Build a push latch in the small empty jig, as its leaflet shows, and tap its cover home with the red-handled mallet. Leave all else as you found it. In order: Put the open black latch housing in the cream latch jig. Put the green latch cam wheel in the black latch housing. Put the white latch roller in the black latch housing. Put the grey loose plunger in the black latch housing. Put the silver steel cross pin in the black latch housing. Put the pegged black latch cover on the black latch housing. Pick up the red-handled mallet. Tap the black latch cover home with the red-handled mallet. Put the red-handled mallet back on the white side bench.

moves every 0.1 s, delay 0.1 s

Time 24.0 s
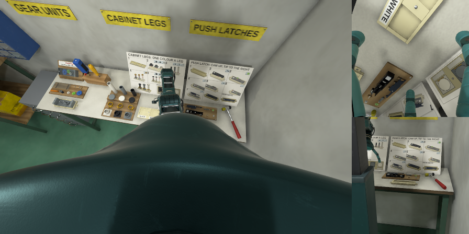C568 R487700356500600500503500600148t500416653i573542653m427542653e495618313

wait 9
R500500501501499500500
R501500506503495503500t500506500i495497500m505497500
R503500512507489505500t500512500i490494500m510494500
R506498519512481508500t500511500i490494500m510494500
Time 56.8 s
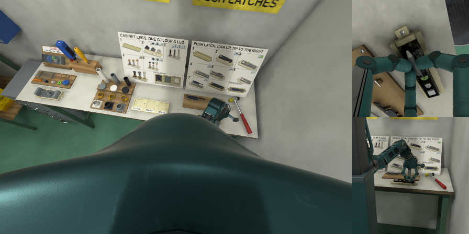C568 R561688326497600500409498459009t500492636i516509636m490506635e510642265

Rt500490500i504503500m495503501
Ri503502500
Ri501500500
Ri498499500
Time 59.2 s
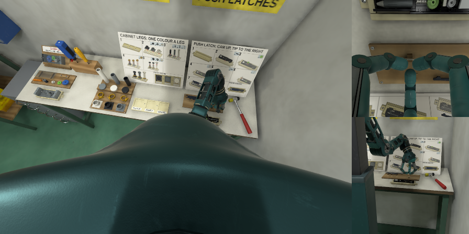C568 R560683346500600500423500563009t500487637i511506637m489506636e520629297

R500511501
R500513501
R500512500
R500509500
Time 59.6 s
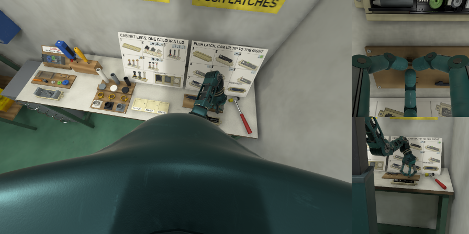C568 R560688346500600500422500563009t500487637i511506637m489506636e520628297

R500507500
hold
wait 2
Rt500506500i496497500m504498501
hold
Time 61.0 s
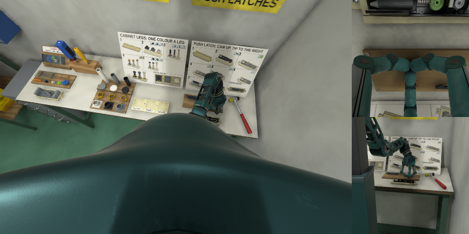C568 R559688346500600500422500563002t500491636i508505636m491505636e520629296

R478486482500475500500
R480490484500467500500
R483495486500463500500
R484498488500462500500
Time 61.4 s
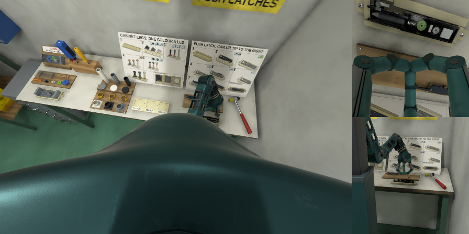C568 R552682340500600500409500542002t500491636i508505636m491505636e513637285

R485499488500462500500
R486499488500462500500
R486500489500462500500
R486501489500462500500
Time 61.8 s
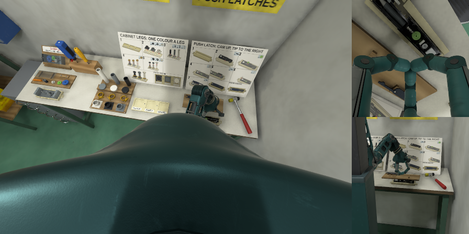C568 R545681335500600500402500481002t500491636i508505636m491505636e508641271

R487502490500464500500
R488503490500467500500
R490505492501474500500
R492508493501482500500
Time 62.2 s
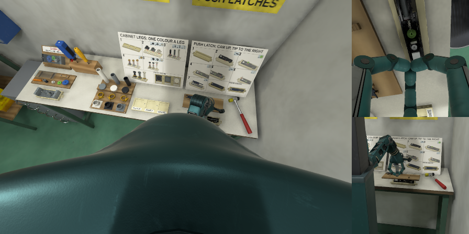C568 R540681331500600499421500439002t500491636i508505636m491505636e504644260

R494507495500490501500
R497504498500496501500
hold
hold
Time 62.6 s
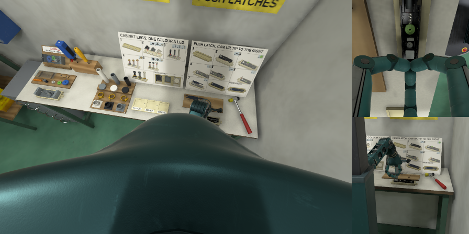C568 R537684328500600500437500422002t500491636i508505636m491505636e503644255

hold
R501503499
R501507499
R501508499
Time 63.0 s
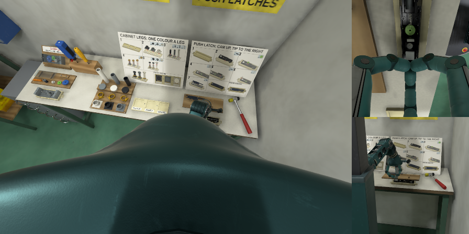C568 R537685328500600500437500422002t500491636i508505636m491505636e502644255

R500507500
R500506500
R500504500
hold
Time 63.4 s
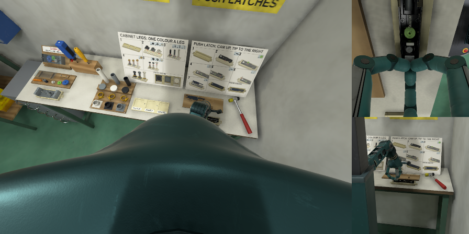C568 R537688328500600500437500422002t500491636i508505636m491505636e502644254

hold
Rt500500499i499500499m501499499
Rt500495500i504502500m496502500
Rt500489500i509505500m491505500
Rt500488501i511506501m490506501
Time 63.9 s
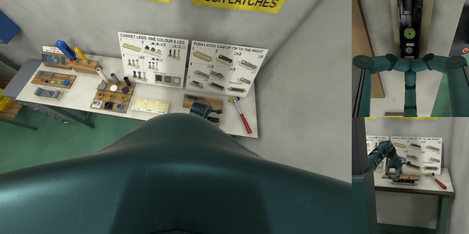C568 R537688328500600500437500422006t500488636i509505636m490506636e502644254

Rt500491501i510506501
Rt500494500i505503500
Rt500496500
hold
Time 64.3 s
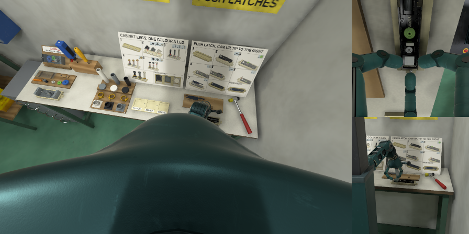C568 R537688328500600500437500422028t500477636i519511636m481511637e502644254

Rt500501500
hold
Rt500502501
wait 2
R499493506500501500500t500493500i505503500m495503499
R498486513500502500500t500488500i508504500m492505499
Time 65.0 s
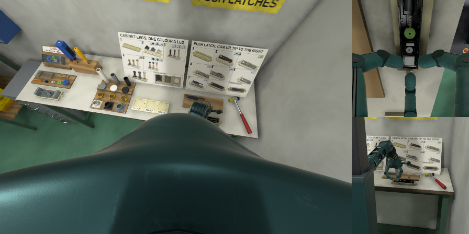C568 R537688328500600500437500422027t500478636i519511636m481511637e502644254

R497483528500507500500t500491500m493504500
R496486541499514500500t500496500
R494490552499521500500
R494494556500525500500t500501500
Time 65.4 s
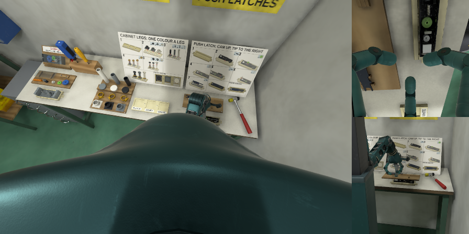C568 R536682339500600500429500429045t500468637i526515636m474515636e505643266

R494498553500525499500
R494501545500522499500
R496505533501515500500
R498508520501508500500
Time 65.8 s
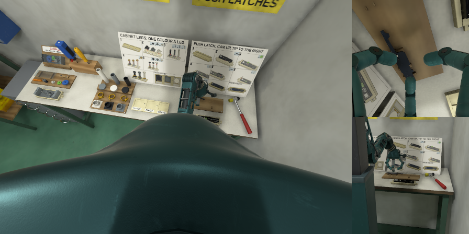C568 R533681360500600499409500458045t500469637i527515636m474515636e507635289

R499506509
hold
hold
R500500500
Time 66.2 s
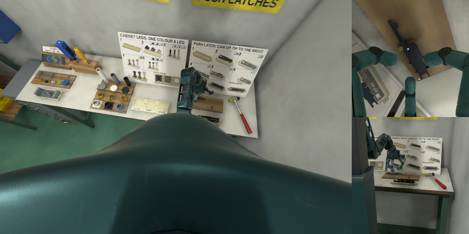C568 R533683366500600499407500464045t500469637i527516636m474515636e507632294

R500501500500501500500
R498505500500504500500
R496508500500506500500
R496512499
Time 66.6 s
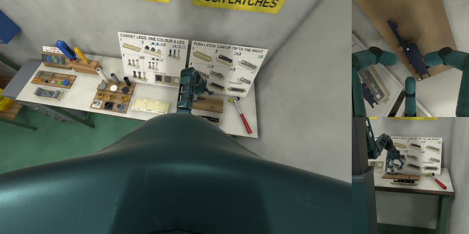C568 R532684366500600500406500466045t500469637i527516636m474515636e507632295

R497512500
R498511499
R499507500
R500504500
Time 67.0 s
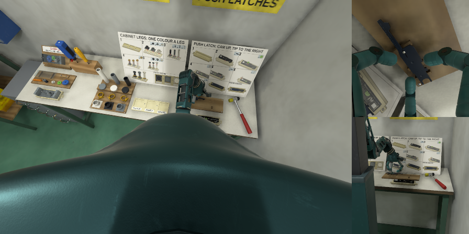C568 R531689366500600500405500470045t500469637i527516636m474515636e506632295

hold
hold
Rt500503500i498499500m502499500
Rt500506500i496498500m504497500
hold
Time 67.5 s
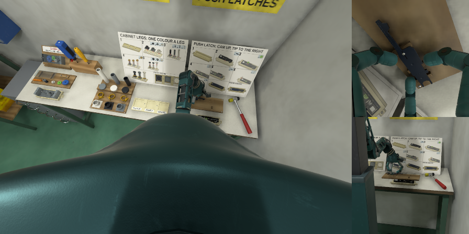C568 R531690366500600500405500469044t500470636i527515636m474515636e506632295

Rt500504500i496498500m504497500
Rt500503500i496498500m504497500
Ri496498500m504497500
Rt500498500i501500500m505497500
hold
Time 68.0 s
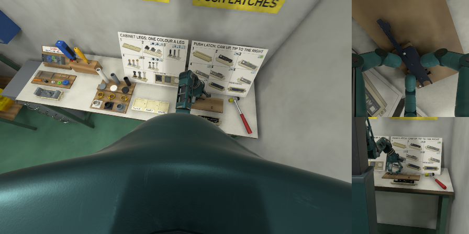C568 R531690366500600500405500469033t500476637i523513637m479512637e506632295

Rt500499500i499499500m501499499
Rt500503499i496498498m503498497
Rt500505498i494496497m505497496
hold
R501499499i495497498m505497497
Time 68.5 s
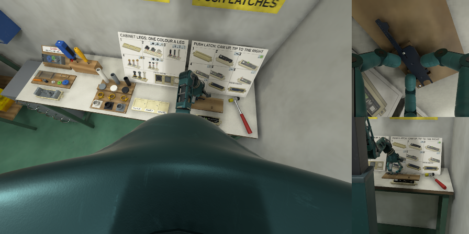C568 R531690366500600500405500469033t500475636i523513636m480512637e506632295

R503493495
R506485489
R512481476t500501500i496498498m503498499
R518482462500499500500t500500501i495497498
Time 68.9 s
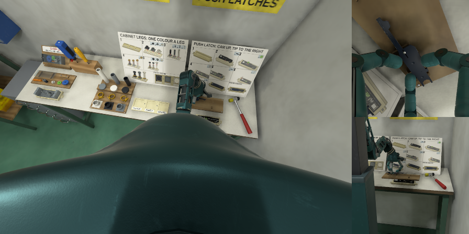C568 R532687363500600500405500470031t500477635i523513637m481511636e507633293

R524486450500498500500i494497497
R527491445500497500500t500500499m503498498
R527497446499497500500t500501499i493496496m504498498
R523501453499497500500m504498498
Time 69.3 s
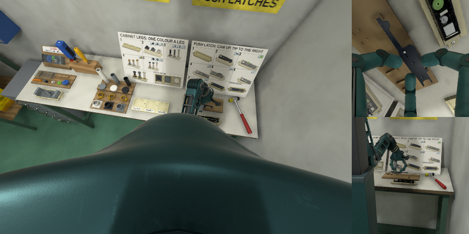C568 R542681345500600500406500467031t500477636i523513637m481511636e508640277

R517506466i494497496m504499498
R511509478499499500500t500500501i495497497m502500499
R506507490m502500499
Rm502500499
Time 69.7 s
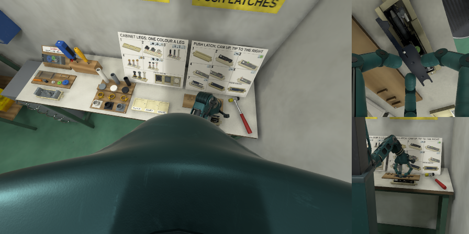C568 R549682330500600500407500465031t500477636i523513637m481511636e507643265

Rm502500499
hold
hold
R499501500497500500500
R499502500494500500500
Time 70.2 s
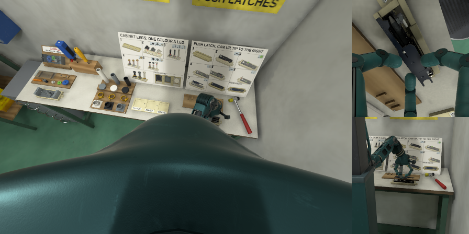C568 R550683329500600499407500464031t500477636i523513637m481511636e507643265

R499504501493500500500
R499506501495499500500t500500499m502500499
R499508500m502500499
R500507500499500500500m502500500
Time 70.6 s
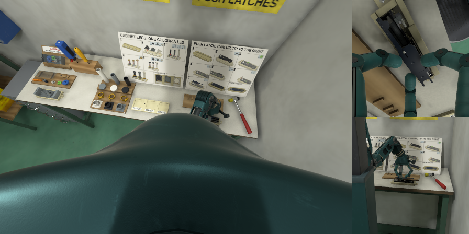C568 R549685328500600491407497464031t500477636i523513637m481511636e508642268

R500506500m502500500
R500504500m502500499
Ri496498498m503499498
Rt500501500i495497498
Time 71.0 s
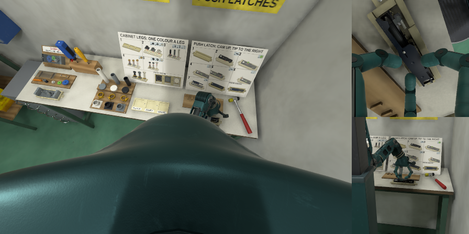C568 R549687329500600490407496464031t500476636i523513637m481511636e508642268

Rt500502499m503498498
Ri494497497m504498498
R500500500
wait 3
Ri495497498
Rt500501500i498499499m501499499
Rt500499500i501500500m499500500
hold
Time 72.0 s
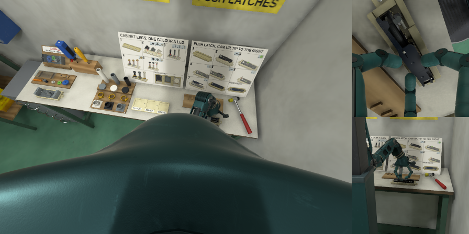C568 R549687329500600490407496464031t500477636i523513637m481511636e508642268

Rt500497500i502501500m498501500
Rt500497500i503502500m497502500
Rt500495500i505503500m494504500
Ri502501500
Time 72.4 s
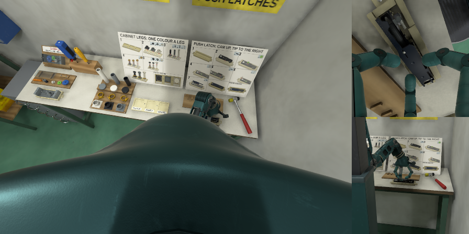C568 R549687329500600490407496464036t500474636i525514637m479512636e508642268

Rt500497501
hold
hold
R500498500m499501501
R500497500
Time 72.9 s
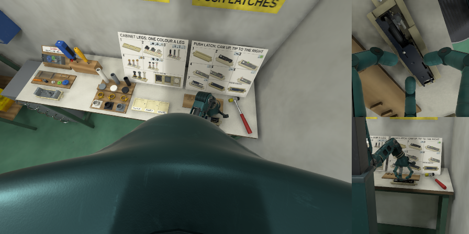C568 R549687329500600490407496464044t500470637i527515637m475515636e508642268

R500496500
R500497500
R500498500
hold
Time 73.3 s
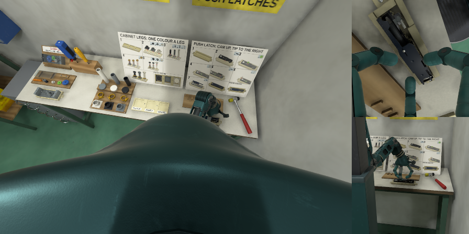C568 R549686329500600490407496464044t500470637i527515637m474515637e508642268

hold
Rt500502500i498499500m502499500
Rt500508500i493496500m507496500
Rt500512500i489494500m511494500
Rt500511500i489494500m511494500
Rt500509500i491495500
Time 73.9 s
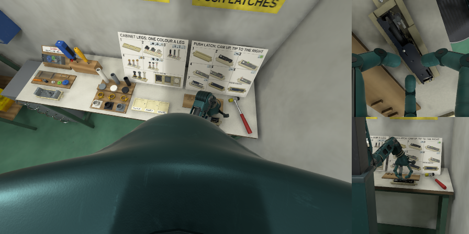C568 R549686329500600490407496464031t500477637i521512637m479512637e508642268

Rt500503500m505497500
hold
Rt500498499i498499499m502499499
Rt500503498i494496496m506496496
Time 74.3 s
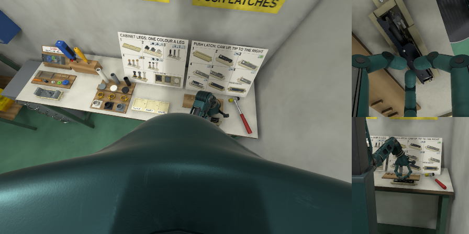C568 R549686329500600490407496464014t500484637i513508637m486508637e508642268

Rt500503500i499500500m501499500
Rt500503499i496498498m504498498
R499500498505500500500t500500501i502501501m498501501
R498501495509500500500t500500501i502501501m498501501
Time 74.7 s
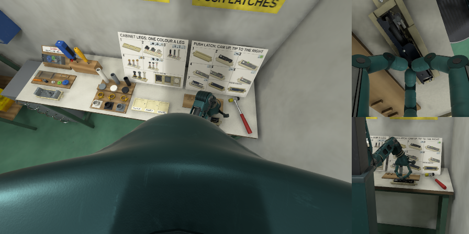C568 R549686329500600490407496464008t500487636i510506635m490506636e508642268

R498502494508500500500
R498504497
R499506500
R500508501500500500500
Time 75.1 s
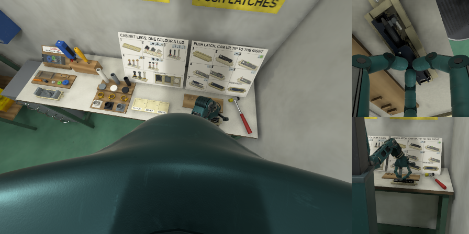C568 R549686327500600500407500464010t500487636i511507636m489507636e506643263

R500509500
R499511500t500499501
R499512500
R499513500i501500503
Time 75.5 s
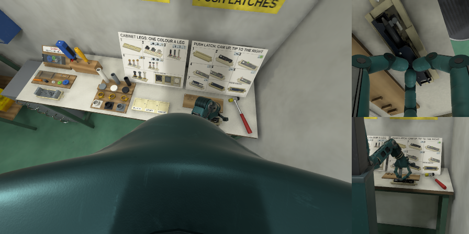C568 R549687328501600501407501464009t500487635i511507635m489506635e506643263

Rt500498502i502501502m498501502
Rt500500501i499499500m501499500
Rt500503499i496498498m504498498
Rt500505498i493496497m507496496
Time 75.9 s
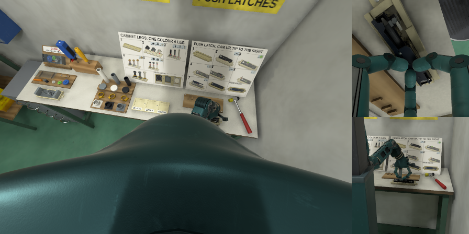C568 R549687329501600501407501464009t500487635i511507634m489506634e506643263

R499511499t500506498i492495496m508495496
Rt500503500i495497498m505497498
Rt500501501i496497499m504497499
R498502498t500497502i501500501m500500501
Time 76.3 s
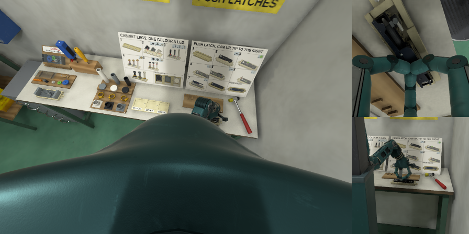C568 R549688328501600501407501464000t500492631i507504631m493504631e506643262

R499493499t500488504i510505504m491505504
R511484502499501500500t500481505i517510505m483510505
R527477506t500482504i517510504m483510504
R542480509500502500500
